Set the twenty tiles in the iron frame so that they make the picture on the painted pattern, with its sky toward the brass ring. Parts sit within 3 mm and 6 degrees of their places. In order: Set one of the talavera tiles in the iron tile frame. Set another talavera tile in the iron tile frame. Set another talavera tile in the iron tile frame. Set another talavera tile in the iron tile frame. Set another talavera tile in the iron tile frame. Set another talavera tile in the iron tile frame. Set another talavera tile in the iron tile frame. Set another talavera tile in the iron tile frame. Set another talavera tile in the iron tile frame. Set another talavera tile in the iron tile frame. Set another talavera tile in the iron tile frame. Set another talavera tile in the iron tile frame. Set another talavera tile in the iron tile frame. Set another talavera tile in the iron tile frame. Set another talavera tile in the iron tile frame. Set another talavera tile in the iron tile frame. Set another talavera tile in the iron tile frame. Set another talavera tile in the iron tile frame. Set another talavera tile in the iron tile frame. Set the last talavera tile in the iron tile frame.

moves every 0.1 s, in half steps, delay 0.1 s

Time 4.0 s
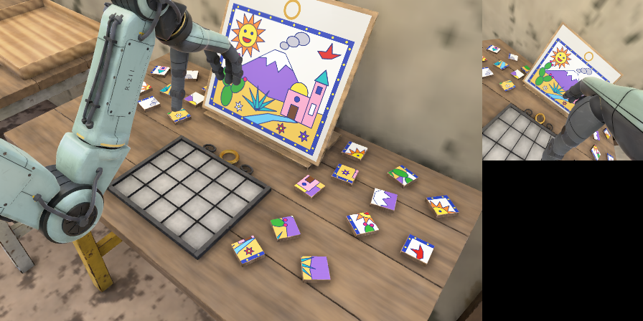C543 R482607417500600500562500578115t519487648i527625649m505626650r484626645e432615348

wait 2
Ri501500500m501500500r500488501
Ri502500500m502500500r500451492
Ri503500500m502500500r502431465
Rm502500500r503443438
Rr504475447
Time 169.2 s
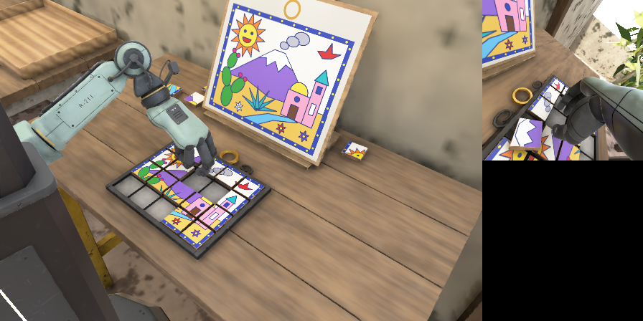C543 R475655414501600501579500439034t519530648i531584650m508583650r487549576e384624378

R500500500500500500500
R500494500500494500500t500496500i500503500m500503500
R500486503499486502500t500493500i500507500m500507500
R500484507499476502500t500490500i500509500m500510500
R497486510500464500500t500489500i500510500m500511500
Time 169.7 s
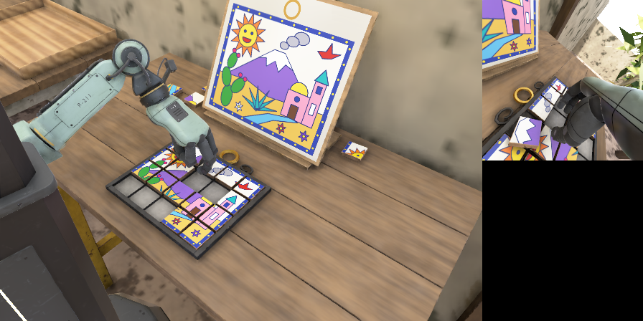C543 R475653415500600500584500445045t519524649i531589650m509589650r487548579e383624378

R497488510500454500500t500492500i500508500
R498490513501448498500
R498494513501444498500
R499498514502442501500
R498500516502442501500
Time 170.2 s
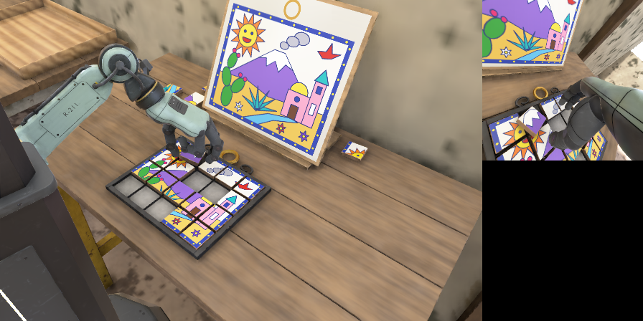C543 R474650418500600499599500490064t519515649i531598650m509598650r487548579e378625373

R498500516501444498500
R497500515501444498500
R497500515502444501500
R499500514502444501500
R499500514503442500500
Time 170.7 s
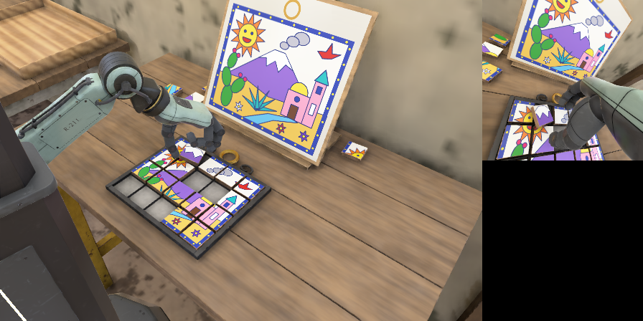C543 R473650423500600499590500543064t519514649i531598650m509598650r487548579e376625371

R499500514502442501500
R499500514500444500500
R498500516500444500500
R497500515502444501500
R498500513502442501500
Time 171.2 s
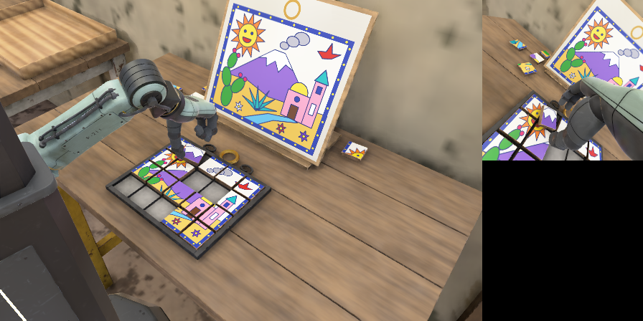C543 R473650427501600500554500584064t519514649i531598650m509598650r487548579e384625373

R499500514500442500500
R501502513499452502500
R500504510499462502500
R498506506500476503500
R499508502502488501500
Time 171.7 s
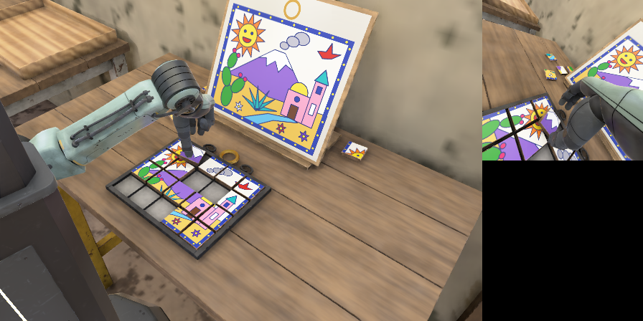C543 R473651430501600500511500599064t519514649i531598650m509598650r487548579e396623376

R500508500500496500500
R500508500
hold
hold
hold
R500500500502506514500
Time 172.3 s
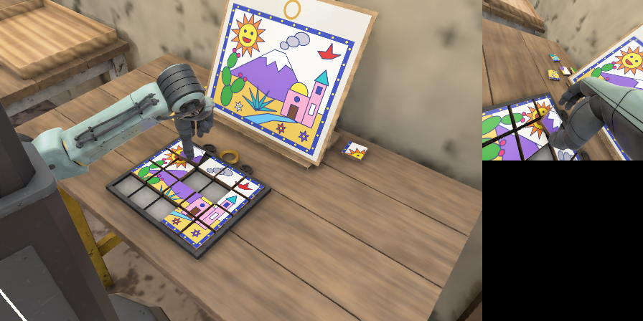C543 R473653431500600500508500600064t519514649i531598650m509598650r487548579e397622377

R503502500502514528500
R506504499501518533500
R504504501501518533500
R503502500499516532500
R502502501499514529500
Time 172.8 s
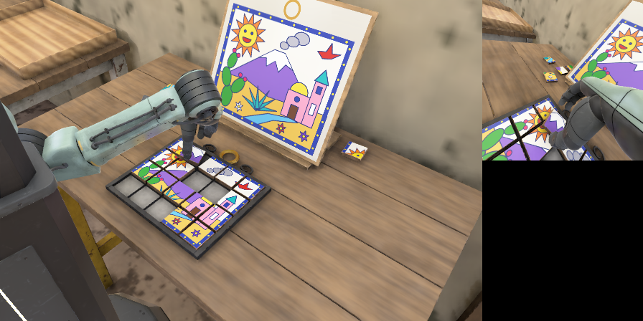C543 R472654431477597503520502598064t519514649i531598650m509598650r487548579e404620378

R499508502500510517500
R494516501
R491522499500500500500
R490522500
R492520501
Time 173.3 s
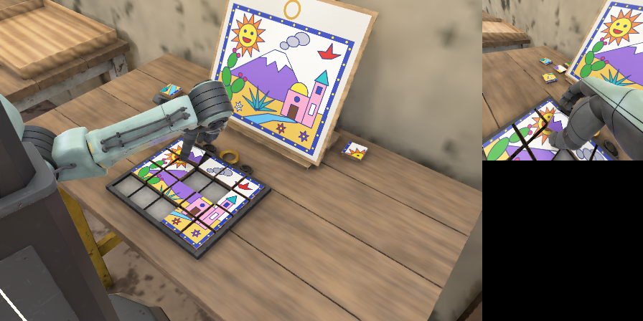C543 R471657431464593504526506596064t519514649i531598650m509598650r487548579e406619378

R494516501
R497508500
Rm499501500
hold
hold
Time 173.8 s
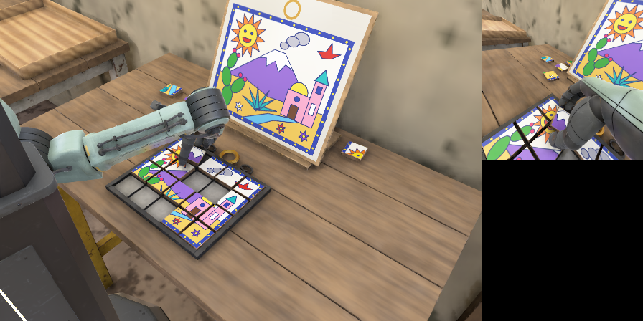C543 R470660431464593505526505596064t519514649i531598650m508597649r487548579e405620377

Rm499502501
Rt500503500i500497500m500498501
Rt500507500i500494500m500494501
Rt500510500i500491500m500491501
Rt500511500i500490500m500489500
Rt500501500i500499500m500500499
Rt501504499i499499499m500500499r500501499
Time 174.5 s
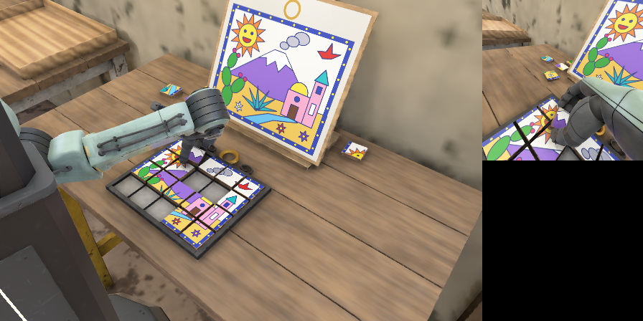C543 R470660431464593505526505596048t519522649i531590650m508589650r487548579e405620377

Rt501509498i499496499m500497499r500500496
Rt501511498i499494499m499495499
Rt501512498i500492499m499493498r500500496
Rr500500497
Rm500494499r500500497
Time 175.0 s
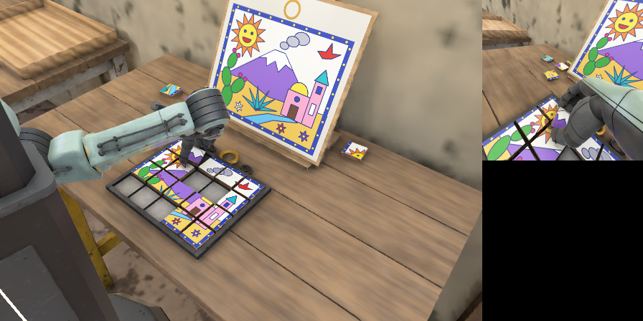C543 R470660431464593504526506596047t520523648i531590650m508590649r487548575e405620377

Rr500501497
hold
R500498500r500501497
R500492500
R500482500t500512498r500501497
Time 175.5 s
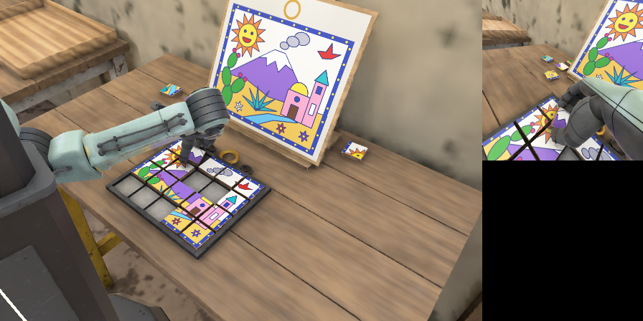C543 R470660431464593504526506596047t520523648i531590650m508590650r487550570e405620377

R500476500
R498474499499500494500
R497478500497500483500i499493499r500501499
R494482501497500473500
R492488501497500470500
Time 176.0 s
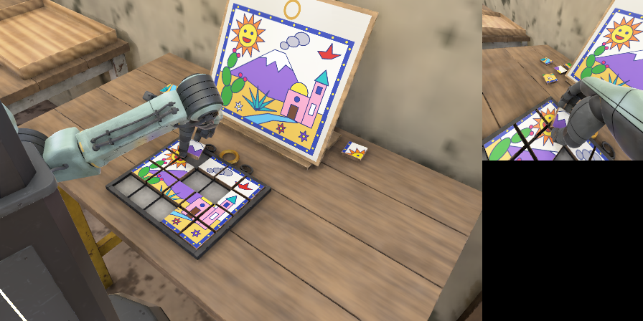C543 R470654431473596503527504596043t519526648i531588650m508588649r487551567e403621377

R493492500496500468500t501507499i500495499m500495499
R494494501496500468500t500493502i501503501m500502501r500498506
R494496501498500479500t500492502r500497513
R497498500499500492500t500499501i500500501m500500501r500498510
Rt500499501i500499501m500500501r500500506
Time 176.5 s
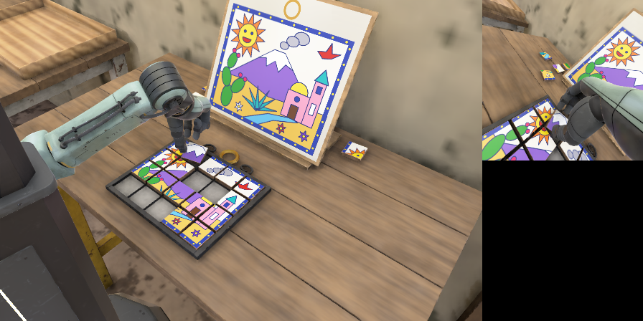C543 R469652431497600500528500596037t520529648i531586650m508586649r487548577e391624375

Rt500502500i500499500m500499500
R506496502501496498500t500493500i500504500m500504500r500500501
R515486506501490496500t500491500i500508500m500507500
R532480513499480494500t500488500i500510500m500510500
R548482519498470499500t500489500i500510500m500509500
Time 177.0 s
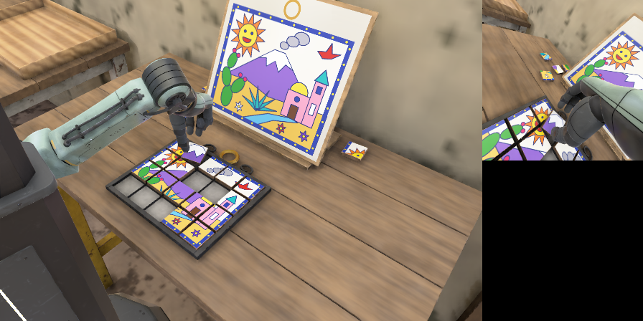C543 R472650432500600500522500598047t520523649i531590650m508590650r487549580e393623376

R564486524500464500500t500493500m500506500
R573488528500458500500i500503500
R571492529500458500500
R558498525500466500500
R543504519500474500500
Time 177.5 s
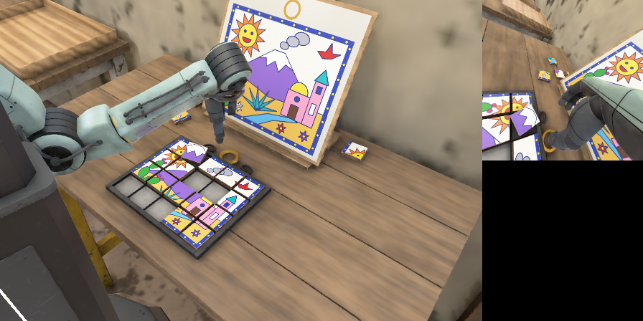C543 R490647439500600500486500599064t520515649i531598650m508597650r487549580e418614384

R525506513501486498500
R511506508501494498500
R504506505
R502504504
hold
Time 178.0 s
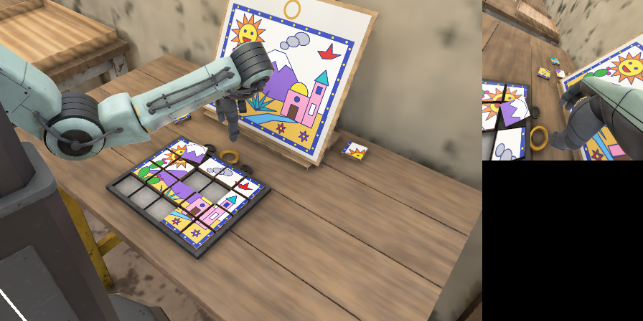C543 R495649442500600500476500597064t520515649i531598650m508597650r487549580e427608387

hold
hold
R495500496500508500500m500501500
R492500497500518500500
R488500496500528500500
R483502493500538500500
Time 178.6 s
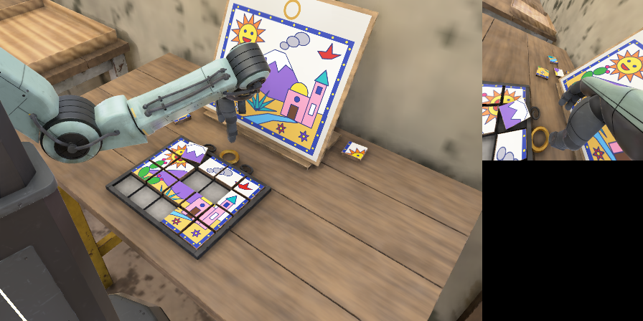C543 R494649442500600500482500598064t520514649i531598650m508598650r487549580e425610387

R479502492500548500500
R477502491500554500500
R477502491501554498500
R476502492501556498500
R474502491500556500500
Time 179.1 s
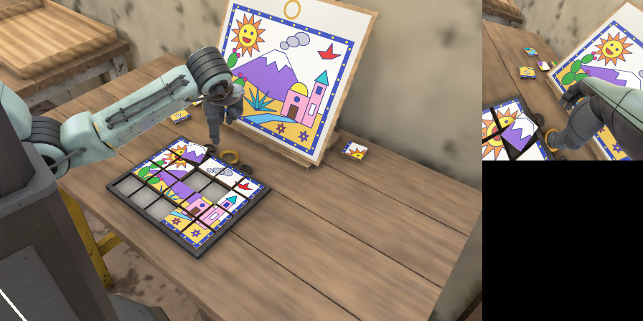C543 R489650440500600500528500596064t520514649i531598650m508598650r487549580e408618382

R474502491500556500500
R477502491498556499500
R477502491498556499500
R476502492500556500500
R476502492500554500500
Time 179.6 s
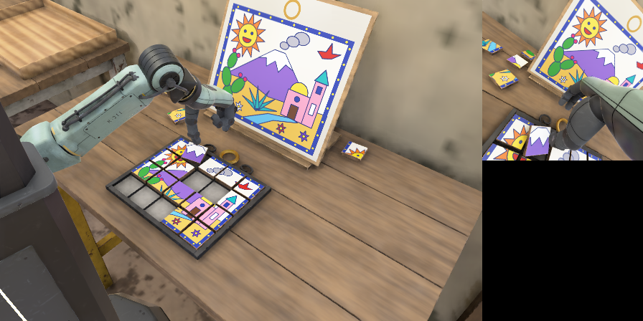C543 R482650437500600500574500567064t520514649i531598650m508598650r487549580e391623378

R476502492500554500500
R476502492500556500500
R476502492497556500500
R479502492497554500500
R483502493500546500500
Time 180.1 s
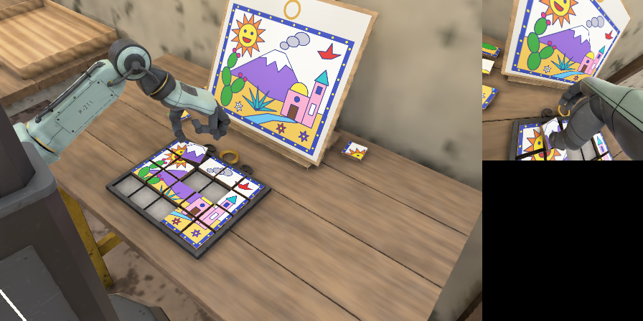C543 R475650435500600500598500520064t520514649i531598650m508598650r487549580e382625376

R487506493500534500500
R495508494499520502500
R501508496499510502500
R502508497
R501508498
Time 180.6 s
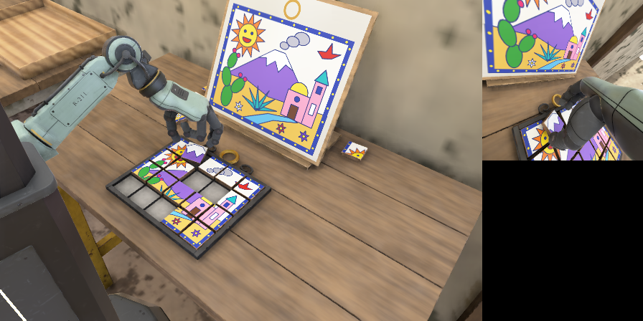C543 R473652433500600500600500491064t520514649i531598650m508598650r487549580e382625377

R501504498
hold
hold
hold
R502502504500514500500
R503502507500528500500
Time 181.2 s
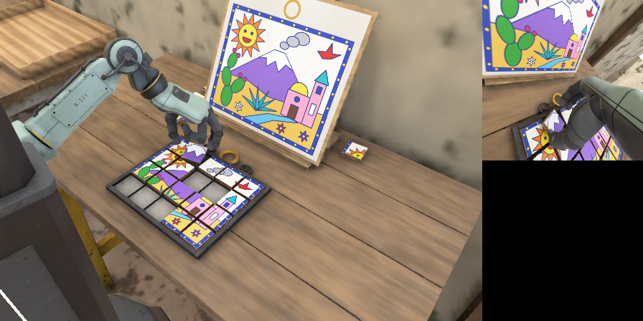C543 R473653433500600500600500491064t520514649i531598650m508598650r487549580e382625377

R504504508500532500500
R504506508500530500500
R502510504500518500500
R499516502
R500520500
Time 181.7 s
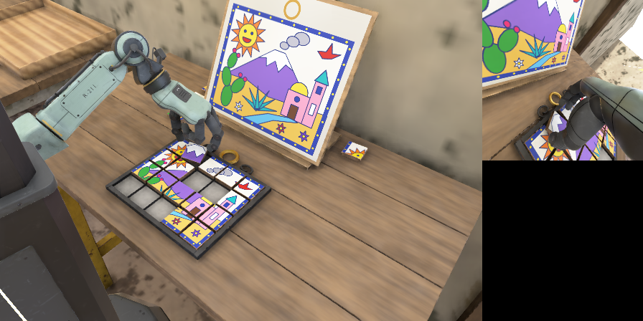C543 R474655434500600500595500467064t520514649i531598650m508598650r487549580e386624382

R500524500
R500522500
R500516500
R498508499
R498504499
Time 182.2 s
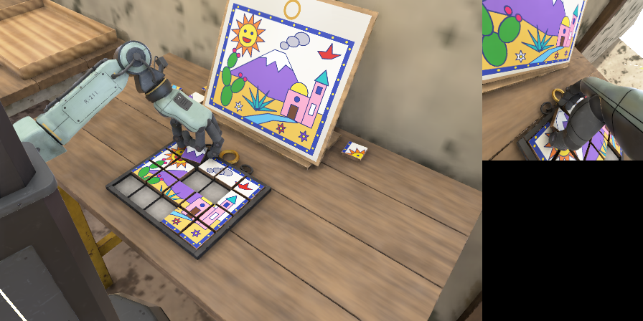C543 R474660434500600500595500467064t520514649i531598650m508598650r487549580e385624381

hold
R500504500499500502500
Rt499499500
hold
Rt500502500i500498500m500499500
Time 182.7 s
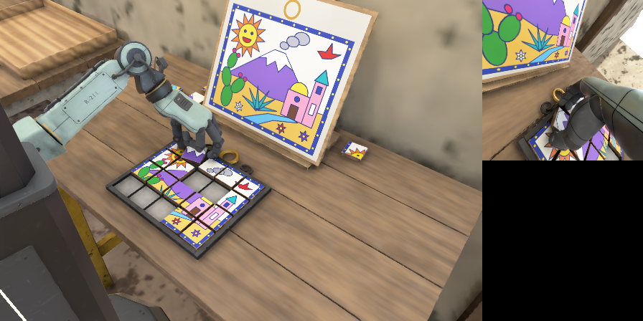C543 R474660434500600500595500467064t520514649i531598650m508598649r487549580e385624381

Rt500506500i500495500m500495500
Rt500509500i500491500m500492500
Rt500512500i500490500m500489500
Rt500511500i500494500m500490500
Rt500509500i500501500m500496500
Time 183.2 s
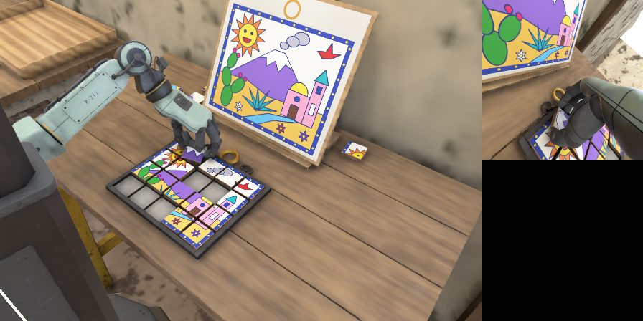C543 R474660434500600500595501467049t519520649i531589650m508588649r487549580e385624381

Rt500500499i500497499m500501500
Rt500505499i499494499m500499499r500500499
Rt501510499i499492499m500496499r500500496
Rt501513498i499492499m500495499
Rr500500496
Rt501514498i499492499m500495499r500500497
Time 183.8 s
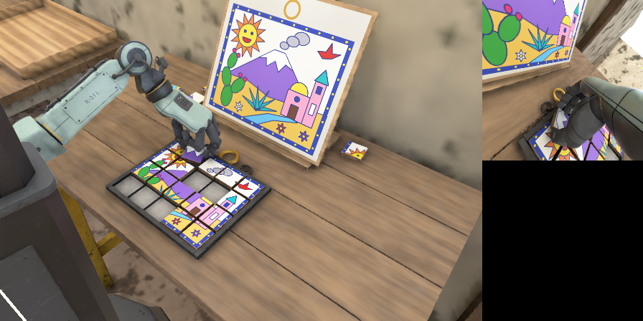C543 R474660434500600500595501467046t519521649i531587650m508586649r487549576e385624381

Rr500500497
Rr500501497
hold
R498502499r500501497
R498496499
